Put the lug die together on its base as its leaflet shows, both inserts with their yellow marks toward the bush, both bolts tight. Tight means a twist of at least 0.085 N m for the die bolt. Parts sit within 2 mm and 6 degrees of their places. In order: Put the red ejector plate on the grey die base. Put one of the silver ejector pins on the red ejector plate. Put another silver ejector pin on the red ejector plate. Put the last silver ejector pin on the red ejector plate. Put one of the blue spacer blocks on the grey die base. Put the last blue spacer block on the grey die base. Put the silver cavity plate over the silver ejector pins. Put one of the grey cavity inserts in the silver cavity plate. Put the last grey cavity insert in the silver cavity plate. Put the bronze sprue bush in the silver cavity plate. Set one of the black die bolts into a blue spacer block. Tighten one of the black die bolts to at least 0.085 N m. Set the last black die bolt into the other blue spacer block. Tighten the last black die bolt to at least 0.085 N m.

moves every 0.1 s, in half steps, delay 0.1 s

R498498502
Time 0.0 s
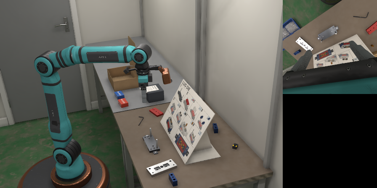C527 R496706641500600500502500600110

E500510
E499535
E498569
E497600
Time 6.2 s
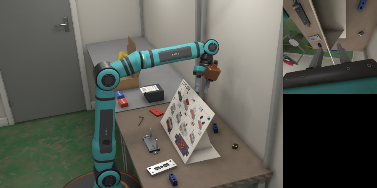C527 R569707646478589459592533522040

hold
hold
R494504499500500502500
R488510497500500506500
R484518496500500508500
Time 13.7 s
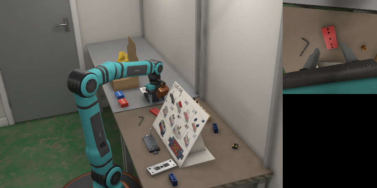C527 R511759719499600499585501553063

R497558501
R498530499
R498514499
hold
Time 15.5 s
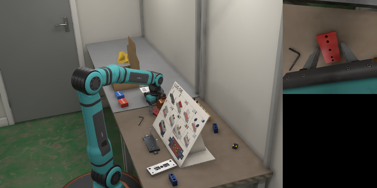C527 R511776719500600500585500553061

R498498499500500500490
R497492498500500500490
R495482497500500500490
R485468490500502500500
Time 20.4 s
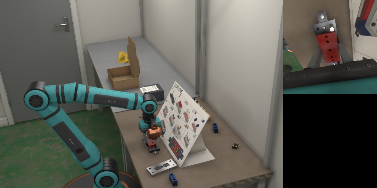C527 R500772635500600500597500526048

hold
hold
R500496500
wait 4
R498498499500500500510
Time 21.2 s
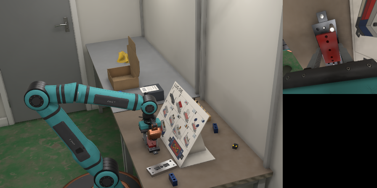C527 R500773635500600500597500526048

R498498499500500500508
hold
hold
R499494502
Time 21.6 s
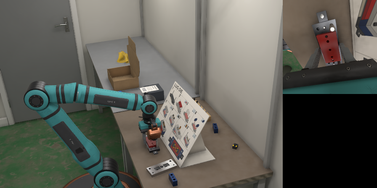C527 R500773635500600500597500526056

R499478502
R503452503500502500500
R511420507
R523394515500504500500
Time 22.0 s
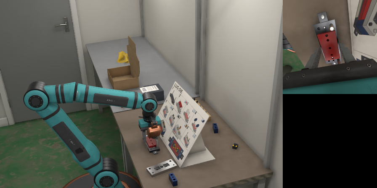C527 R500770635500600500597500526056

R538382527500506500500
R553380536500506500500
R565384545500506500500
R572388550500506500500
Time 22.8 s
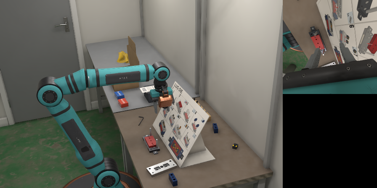C527 R519731648500600500598500519056

R564380549500506500500
R566384551500506500500
R573394558500506500500
R585414563502506500500
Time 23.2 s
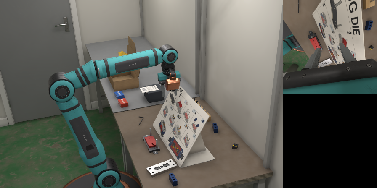C527 R530711657500600500599500516056

R598440570502506500500
R608468573502506500500
R617496575500506500500
R617518574500506500500
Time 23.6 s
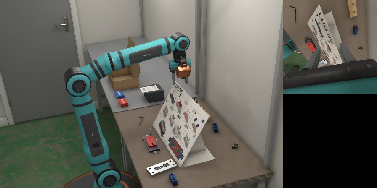C527 R546702668500600500599500512056

R614540570500506500500
R607558567500506500500
R598574561502506498500
R589590553502508498500
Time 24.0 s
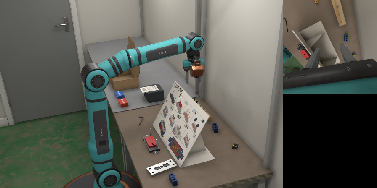C527 R566709680500600499600501509056

R576602545
R563614537500506500500
R552624532500506500500
R541630524500506498500
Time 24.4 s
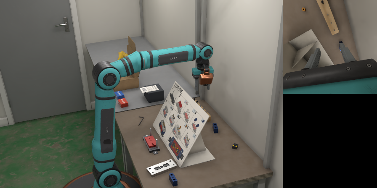C527 R579726687499600500600501505056

R529632518500506498500
R518624511500506498500
R510606504
R504580500502504500500
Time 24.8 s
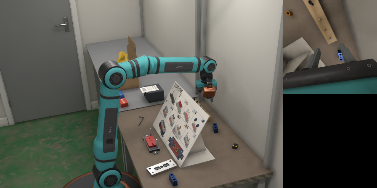C527 R584748690500600500600500502056

R500550498
R498526498
R498510500500502498500
hold
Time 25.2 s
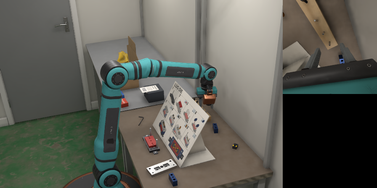C527 R584757691500600500600500500056

hold
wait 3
R498496496
R496496496
hold
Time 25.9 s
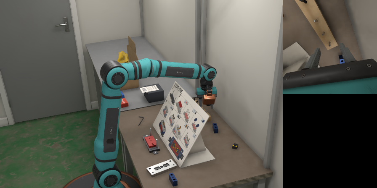C527 R584757691500600500600500500056

hold
hold
R498514500500500500464
R498530500
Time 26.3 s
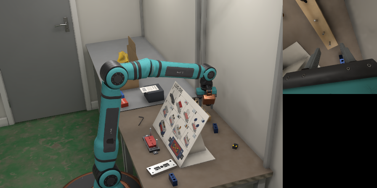C527 R584757691500600500600500500052

R498542500
R498540500
R498526498
hold
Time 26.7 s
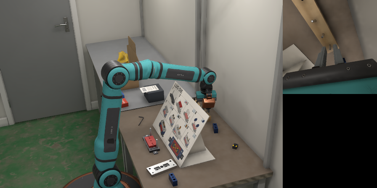C527 R584764691500600500600500500020

hold
hold
hold
R500480500
R500464500
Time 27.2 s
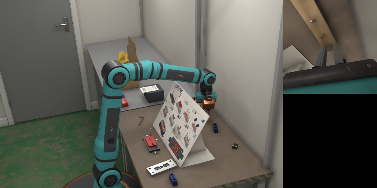C527 R584765691500600500600500500020

R498452500
R498454498
R498468498
hold
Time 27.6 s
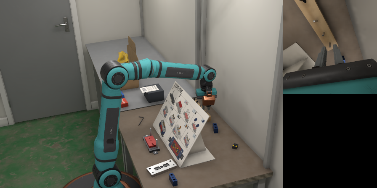C527 R584758691500600500600500500020

hold
hold
R498512498
R498528498
R498540498
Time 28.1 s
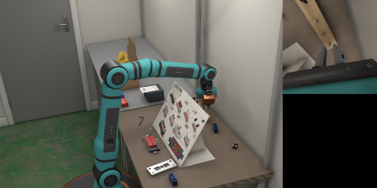C527 R584758691500600500600500500020

R498540498
R498526498
hold
hold
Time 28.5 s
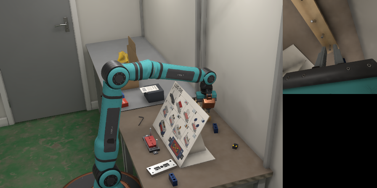C527 R584764691500600500600500500020

hold
R498498498
hold
R498498498500500500480
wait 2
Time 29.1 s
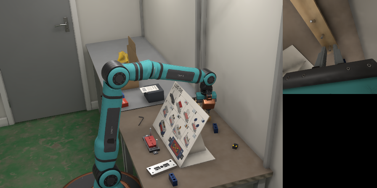C527 R584765691500600500600500500016

hold
R498488498
R498472498
R496444500
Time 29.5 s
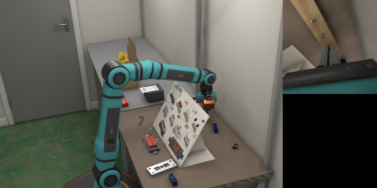C527 R584765691500600500600500500005

R494412500
R488384504
R476370508
R458368514
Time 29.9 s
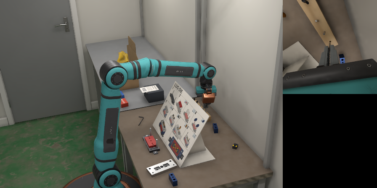C527 R583753691500600500600500500005

R440374520
R422384526
R406398532
R392414532
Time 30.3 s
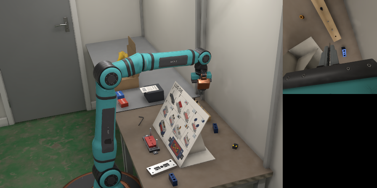C527 R575732694501600500600499500005

R380430534
R370446530
R364462526
R362478514
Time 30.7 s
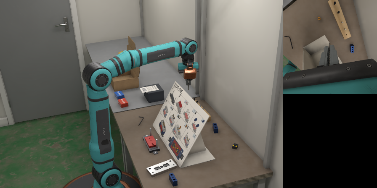C527 R556720700501600500600499500005

R360494498
R364512476
R374530452
R388544430
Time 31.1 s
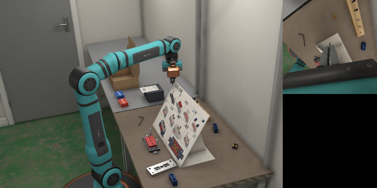C527 R534718701501600500600499500005

R406552412
R420554398
R430552388
R438550380
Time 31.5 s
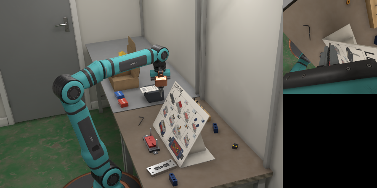C527 R517726688500600500600500500005

R444548376
R448548376
R452550376
R454558378
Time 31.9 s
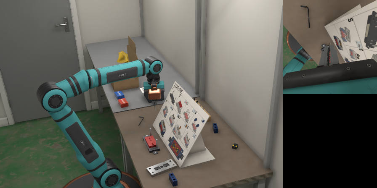C527 R508734668500600501600500500005

R458566382
R464578396
R472590416
R482588442
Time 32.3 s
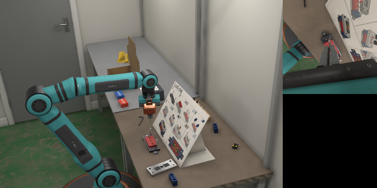C527 R501745649500600501600500500005

R490574466
R496550484
hold
R500510500
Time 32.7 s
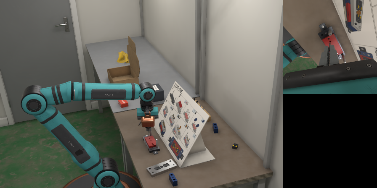C527 R498758641500600500600500500005

hold
hold
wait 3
R502500502
hold
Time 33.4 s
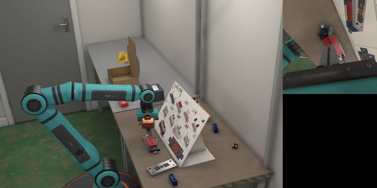C527 R498760641500600500600500500005

hold
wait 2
R500500500
R500504500
R500506500
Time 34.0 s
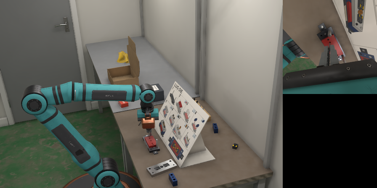C527 R499760641500600500600500500005

R500508500
R500510500
R500512500
R500512500
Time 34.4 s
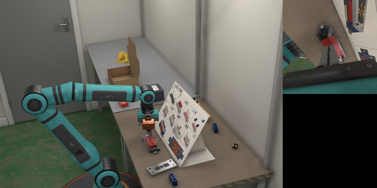C527 R499761641500600500600500500005

R500510500
R500510500
R498510500
R498510500
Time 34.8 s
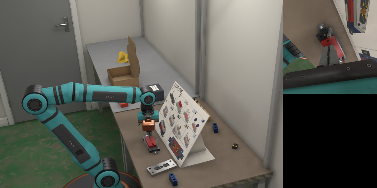C527 R499763641500600500600500500005

hold
hold
hold
R500500500500500500515
hold
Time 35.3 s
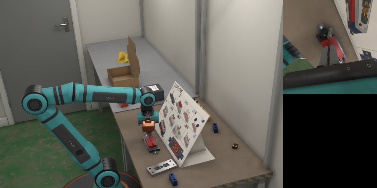C527 R499764641500600500600500500005

hold
hold
R500490500
R500476500
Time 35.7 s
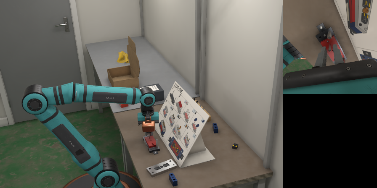C527 R499765641500600500600500500020

R504462504
R510454512
R524440524
R540424538
